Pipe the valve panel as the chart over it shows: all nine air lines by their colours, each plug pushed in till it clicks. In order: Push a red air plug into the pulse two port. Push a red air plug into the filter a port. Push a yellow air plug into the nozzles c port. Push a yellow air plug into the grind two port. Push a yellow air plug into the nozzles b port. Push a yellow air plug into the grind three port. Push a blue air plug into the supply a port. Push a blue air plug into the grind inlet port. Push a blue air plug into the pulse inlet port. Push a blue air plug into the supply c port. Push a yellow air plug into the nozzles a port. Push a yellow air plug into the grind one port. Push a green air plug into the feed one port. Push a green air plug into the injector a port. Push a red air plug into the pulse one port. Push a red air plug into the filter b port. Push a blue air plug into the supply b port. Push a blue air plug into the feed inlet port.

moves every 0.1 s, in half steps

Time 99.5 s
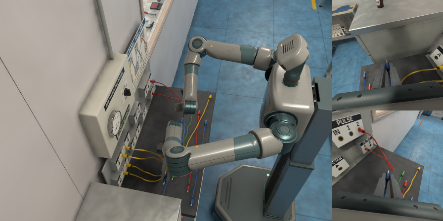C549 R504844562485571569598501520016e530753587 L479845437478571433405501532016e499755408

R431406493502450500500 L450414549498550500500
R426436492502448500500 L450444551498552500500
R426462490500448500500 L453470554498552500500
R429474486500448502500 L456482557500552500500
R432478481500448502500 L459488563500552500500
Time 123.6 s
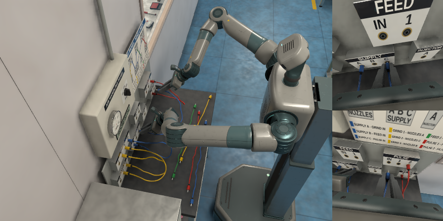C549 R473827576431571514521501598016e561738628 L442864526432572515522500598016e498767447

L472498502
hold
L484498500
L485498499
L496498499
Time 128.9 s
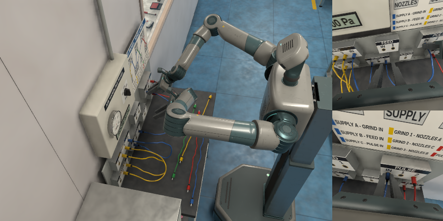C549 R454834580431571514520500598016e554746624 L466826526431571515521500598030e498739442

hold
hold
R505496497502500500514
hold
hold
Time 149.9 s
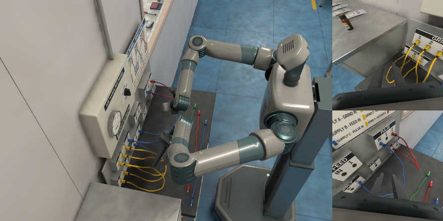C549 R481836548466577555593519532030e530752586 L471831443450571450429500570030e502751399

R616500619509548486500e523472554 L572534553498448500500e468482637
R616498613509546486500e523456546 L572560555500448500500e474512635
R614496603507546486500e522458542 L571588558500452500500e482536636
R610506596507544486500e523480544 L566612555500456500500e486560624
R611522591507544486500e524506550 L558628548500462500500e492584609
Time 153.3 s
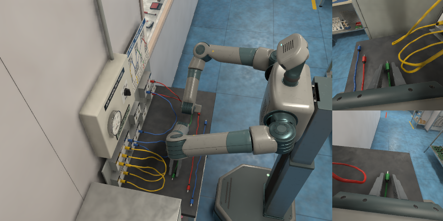C549 R527879588521570568595500470030e539777602 L490879459480570431404500527030e499778439

hold
L502500500
hold
hold
R502498500500500500470 L502498500500500500470
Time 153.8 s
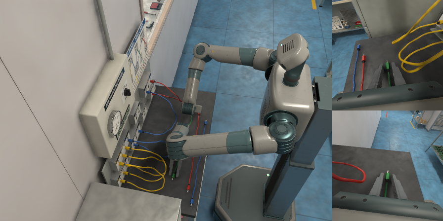C549 R528880588521570568596500471030e540777602 L490880459480571432404499527030e499779438

hold
hold
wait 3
R498460499500498500500 L500460502e494470501
R494418499500494500500 L499420502500502500500
R485378499500490500500e496408517 L493378506500506500500
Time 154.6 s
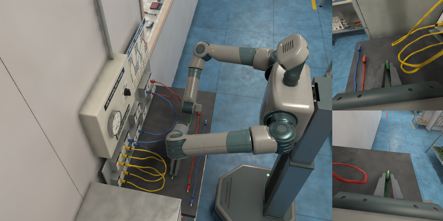C549 R527875588520571568596500472016e539774603 L490875459480571432404499528016e498775438

R480360501500484500500 L490360509500510500500
R466354502500476500500 L476352514498520499500
R453356501500466498500 L462352521498528499500
R441362501501458498500 L449356528498538499500e501384496
R434372499502452500500 L443366536498546500500
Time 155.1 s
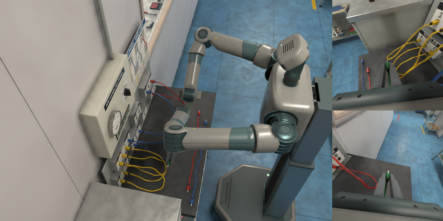C549 R519848588507571570599500490016e540752607 L484847462471571436409500542016e497754434

R429400496502450500500 L440394541498550500500
R428430492500448500500 L442424544500552500500
R429460486500448500500 L443452548500552500500
R428476482500446502500e503466495 L444470552500554500500
R431486475500446502500 L447480555500554500500
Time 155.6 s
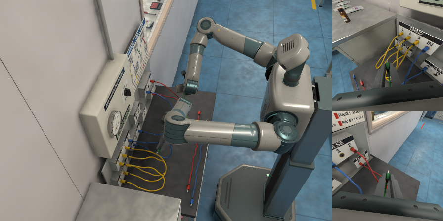C549 R505834587483571568597500525016e542740607 L472832471451571449429501570016e498740434

R434488470500446502500 L454484560500554502500
R437490465500446500500 L459484563502554501500
R438490461500446500500 L464484566502554500500
R441490456498446500500e510506516 L469484569500554500500
R444492453498448500500e511518522 L473484570500554500500
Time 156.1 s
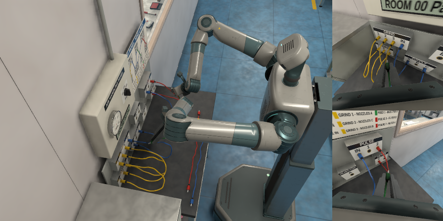C549 R492832580459571558581499558016e543736607 L463829484436571471459500591016e499735433

R449492448498448500500 L478484573500554500500
R452490445500448500500 L484484573502552500500
R455488441500446502500 L488484575502552500500
R459490438500446502500 L494482573502554500500
R462496435498446500500e509504514 L500482572500552500500e504486491
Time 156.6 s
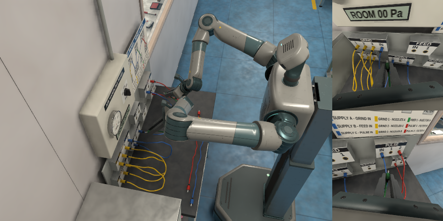C549 R482831569441571539555500583016e545736610 L459827499430571496494500600016e499732431

R464506432498446500500e512528524 L503484567500550500500e504484491
R458532436498448500500e505550519 L507488556500540500500
R450560444498452500500 L507492539502528500500
R444588462498464500500 L505494523502516500500
R441608477498476500500
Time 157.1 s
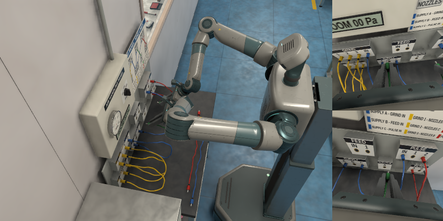C549 R472838558432571518525500597016e545744612 L460825509431571514520500598016e500729429

R443620493500486500500e488616493 Le500502500
R444620505e489622486 L502496500500502500500
R441606512e490604482
R440584514e488578476
R451554511e489546478
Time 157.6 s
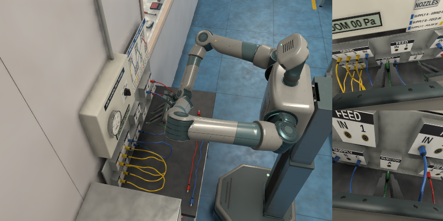C549 R460860558431571513519500598016e542763609 L460824510431571515522500598016e500729429

R465528508e492524485
Re493512487
hold
hold
hold
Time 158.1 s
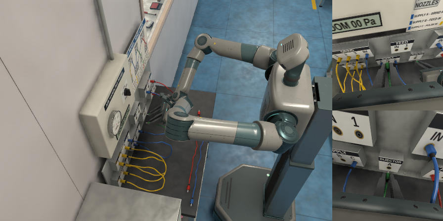C549 R455864559431571513519500598016e541766608 L460824510431571515522500598016e500729429

hold
R494498501
R488498503
R479498505
R473496506
R469496507
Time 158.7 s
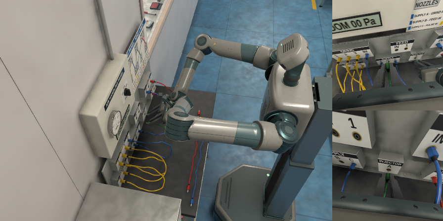C549 R452864560431571513519500598016e541766607 L460824510431571515522500598016e500729429

R469496507
R469496507
R471496507
R473496508
hold
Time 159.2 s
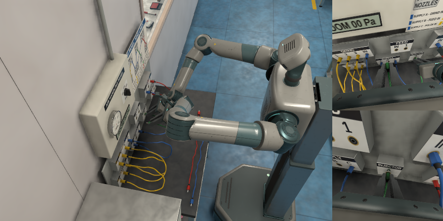C549 R449864561432573513519500598016e540766605 L461824510431571515522500598016e500729429

hold
R486496503
R496496501
R504496499
R506496499
hold
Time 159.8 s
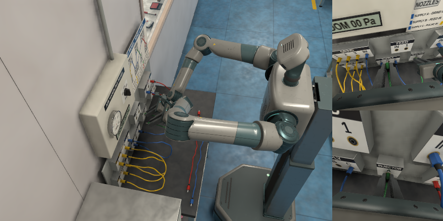C549 R449864561432572513519500598016e540766605 L460824510431571515521500598016e500729429

hold
hold
hold
hold
R504496499500500502514
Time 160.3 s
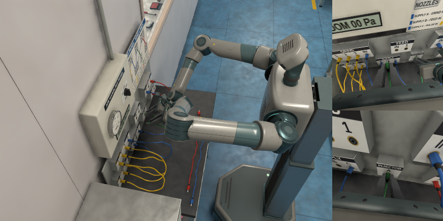C549 R449864561431571513519500598016e540766605 L460824510431571515522500598016e500729429

hold
hold
hold
R506496499
R512490497
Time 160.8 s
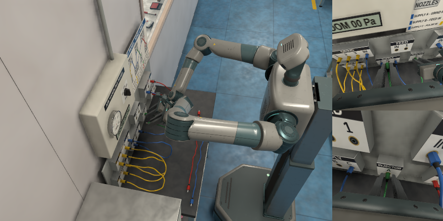C549 R450864561431571513519500598030e540767606 L460824510431571515522500598016e500729429

R525474494
R541454492
R559430488
R573406485e518434533
R582390489500502500500e522422532
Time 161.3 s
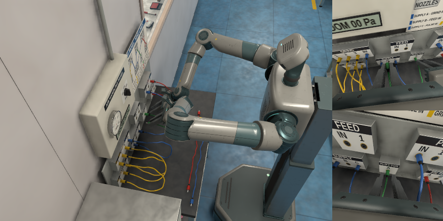C549 R459852559431571513519500598030e543760610 L460824510431571515522500598016e500729429

R584380499500504500500e529410538
R583382522500510500500 L503500503
R580388553500520498500 L503500512
R574406590500528498500 L506502536
R564430619500536500500 L507506566
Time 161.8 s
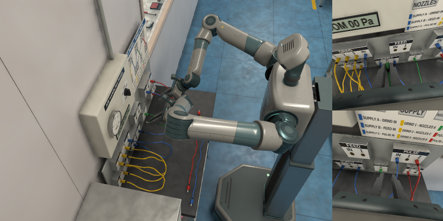C549 R474831567432571520529501596030e551744620 L460825513431571515522500598016e500729431

R553454640500540500500 L504516598500500502500
R545474650502544500500 L495530622
R537486643502542500500e554494547 L479540622
R532494622502536500500e546498539 L461542606
R525496589502528500500e533496527 L454536574
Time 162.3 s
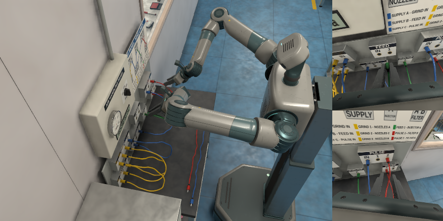C549 R482827595440571538554501584030e564740632 L457832535431571514521501598016e500737451

R517494554 L455524543502502501500
L465510518
R504496509500504500500
hold
R502498500500502500500 L498498499
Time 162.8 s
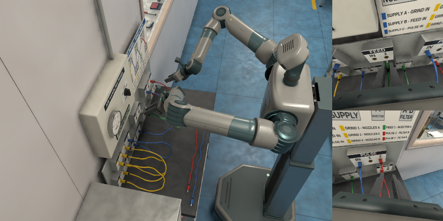C549 R483826600442571541558501581030e567740634 L451834539431570515522500598016e500742456

hold
hold
hold
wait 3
L496498499
L487498499
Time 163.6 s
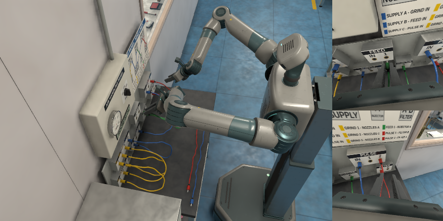C549 R484826600443571541559500581030e566740634 L451834539431570515522500598016e500742456

L478498501
L472498502
L470498503
L470498505
L470498505
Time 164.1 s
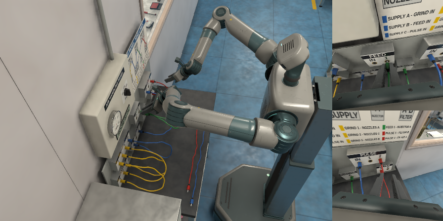C549 R484826599443571541559500581030e566740634 L446834540431571515522500598016e500743456

L470498505
L472498504
hold
L484498502
L488498501
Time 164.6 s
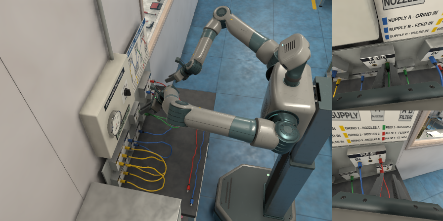C549 R484826599442571541559500581030e566740633 L444834540432572515522500598016e500743457

L496498499
L505498497
L507498496e500498502
hold
hold
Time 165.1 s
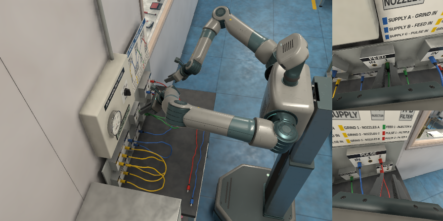C549 R483826600443571541559500581030e566740634 L444834540431570515522500598016e500743457

hold
hold
hold
L505498497500500500514
hold
hold
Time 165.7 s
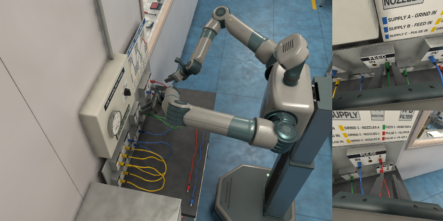C549 R483826600443571541559500581030e566740634 L445834540431570515522500598030e500743457

hold
L505494497
L511488495
R503498497 L522476491500498500500
R507500496500504500500 L536464479500496500500
